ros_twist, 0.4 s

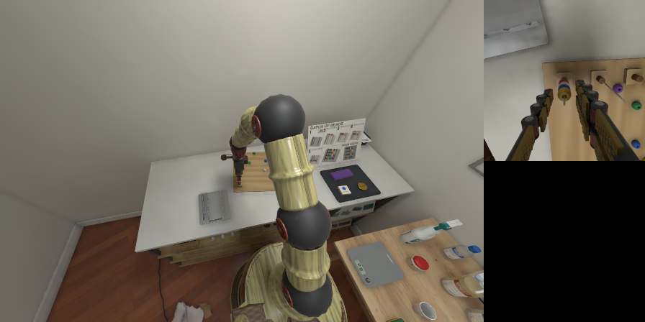R 593 89 941, 0 0 -100, 99 -16 0, 36. Base. Head -11 51. Camera 54 178 1746, 62 -12 -77, -19 -98 0

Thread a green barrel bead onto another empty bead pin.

twist: {linear: {x: 0.022, y: -0.188, z: -0.001}, angular: {x: 0.00, y: 0.00, z: -0.04}}
gripper: {position: 0.036}
cmd_vel: {linear: {x: 0.000, y: 0.000}, angular: {z: 0.000}}
head: {pan: 0.00, tilt: 0.00}
